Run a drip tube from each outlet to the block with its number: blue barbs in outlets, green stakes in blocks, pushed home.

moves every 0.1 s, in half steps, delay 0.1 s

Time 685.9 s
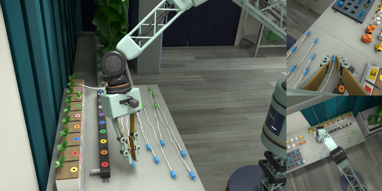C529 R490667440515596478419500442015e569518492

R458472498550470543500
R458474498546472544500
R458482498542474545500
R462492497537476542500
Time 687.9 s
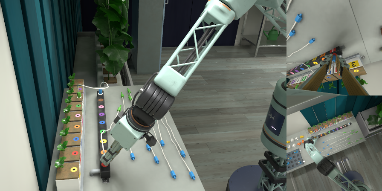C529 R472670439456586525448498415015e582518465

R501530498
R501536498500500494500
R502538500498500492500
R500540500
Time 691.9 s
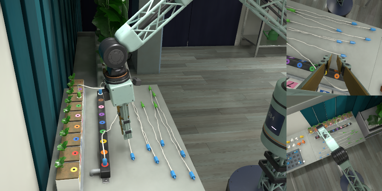C529 R486665476520598508538499408024e565520499

R487512588524448463500
R487512586528448464500
R487512586531448467500
R483514587534448471500
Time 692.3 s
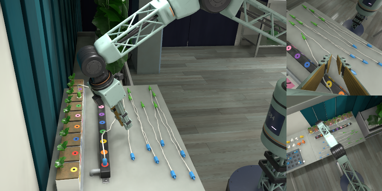C529 R484667494536588532569498428024e555540497

R480512585539448474500
R475512582542448477500
R471512582543446481500
R465516581546446484500
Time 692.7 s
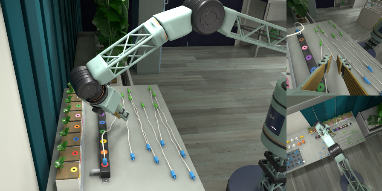C529 R479670511532570564590498456024e551555491

R460520578545446489500
R466528562535458493500
R479526547522474499500
R488522528511486501500
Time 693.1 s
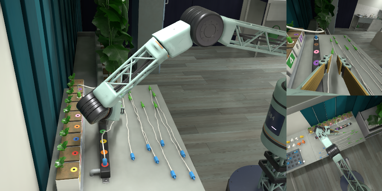C529 R473675525516552584598499482024e550563487

R497514513
hold
R498502500
hold
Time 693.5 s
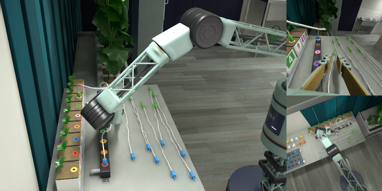C529 R473677526514550585599500485024e550563486

hold
R506500532
R511502561500502500500
R513512577
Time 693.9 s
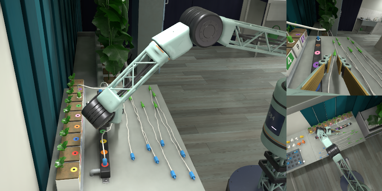C529 R474677533514550586599500484024e549561490

R512524563500502500500
R508528541
R503528520
R501518504
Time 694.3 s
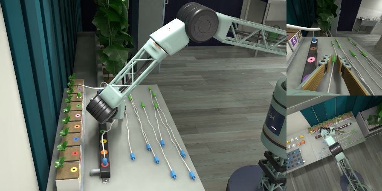C529 R475682542514550585599500483024e548561495

hold
R500500500
R500500500500500500476
hold
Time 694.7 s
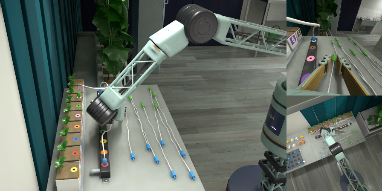C529 R475683542514550586599500483024e548562495

hold
hold
hold
hold
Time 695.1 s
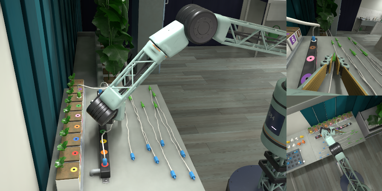C529 R475683542514550586599500483013e548562495

hold
hold
R501480498494502501500
R503456489488504503500
R514434455472510505500
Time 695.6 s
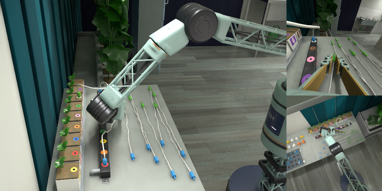C529 R476679541515552584598501483013e549557496

R521426420457516509500
R525428395449520511500
R524438381445522512500
R518448374445522512500
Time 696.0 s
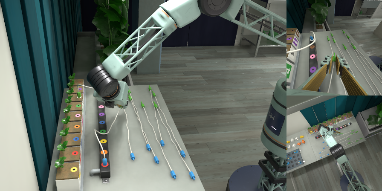C529 R480665522517576563596502472013e558532497

R515450370446522514500
R509454370444520516500
R500456368445520518500
R488458369446520522500
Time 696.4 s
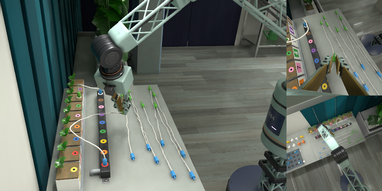C529 R482655495512594531591501459013e568515499

R475460368446520524500
R458466374446518524500
R439472379447518526500
R421480390448518530500
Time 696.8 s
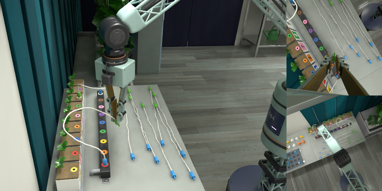C529 R474648468498600498585500447013e574506501

R407488400448518532500
R398500414451518533500
R393512428455518534500
R409520451466514529500
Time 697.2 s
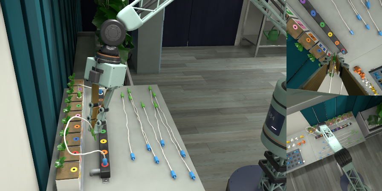C529 R457647451479594472578499438013e573507503

R434524473478508520500
R462520489488504511500
R482514494
R493504498
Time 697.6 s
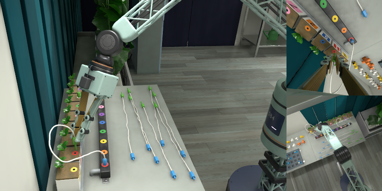C529 R445651446468587462575499434013e568513504

hold
R500504500
hold
hold
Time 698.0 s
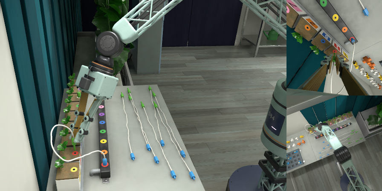C529 R444652446467586462575499434013e567514504

hold
hold
R500508500
R500516500
R500520498499500502500
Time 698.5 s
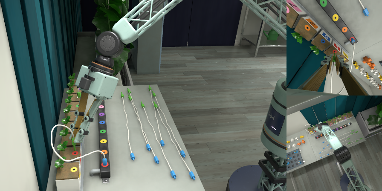C529 R444652446467587462575499434013e567515504

R500520500
R500526500
R500534500
R500538500502500500500
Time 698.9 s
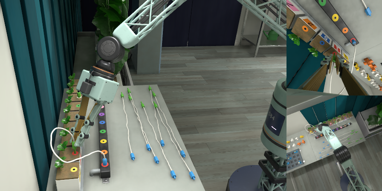C529 R444656446466586462575500434013e566516504

R500536500
R500534500503500497500
R500528500
R502522500505500497500
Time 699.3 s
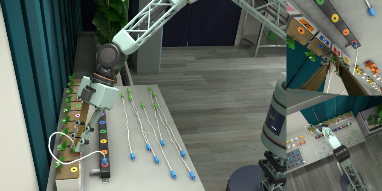C529 R444662446466586462575500434013e564519503

hold
R502512500501500498500
R500504500500500498500
hold
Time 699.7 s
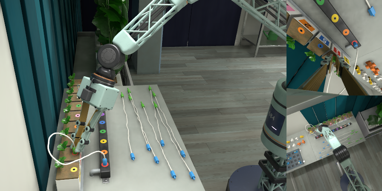C529 R444662446466586461575500434013e564519504

R500502500
R500502500500500502500
hold
R500502500
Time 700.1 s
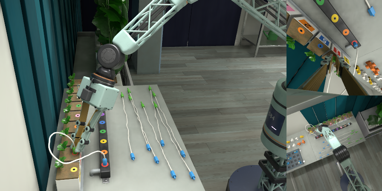C529 R444662446465586462575500434013e564519504

R500502500502500500510
R500502500500500502509
hold
hold
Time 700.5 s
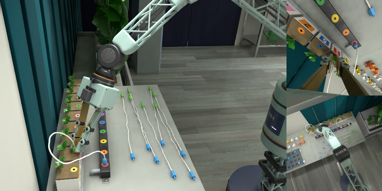C529 R444662446466586463575501434022e564519503

hold
R502496501500500498500
R502492501
hold
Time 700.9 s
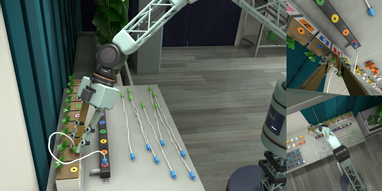C529 R444662446467586462575500434022e565519503

hold
hold
R500498500500500500478
hold
hold
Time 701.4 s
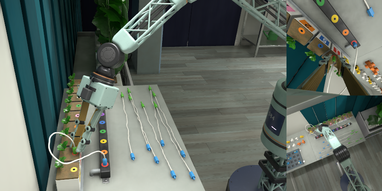C529 R444661446467586462575500434022e565518503

hold
hold
hold
hold
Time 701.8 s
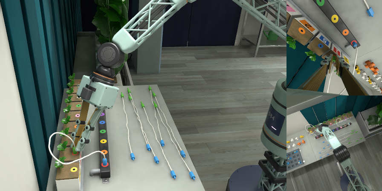C529 R444661446467586462575500434013e565518503

hold
R500506500502500500500
R500510500
R500516500501500498500
R500522500503500497500
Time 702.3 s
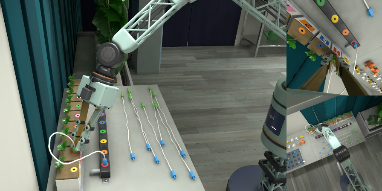C529 R445661446467587463575500434013e564519503

R500524500
R500522500
R500514500502500500500
R500506500500500500500
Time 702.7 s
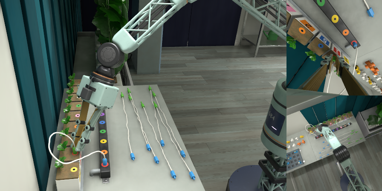C529 R444661446467587463575500434013e565519503

R500504500
hold
hold
R500504500500500500511
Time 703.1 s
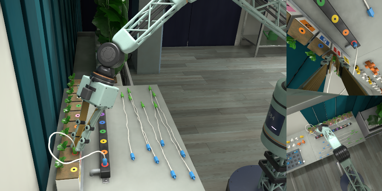C529 R444661446467587463575500434013e565518503

hold
hold
hold
hold
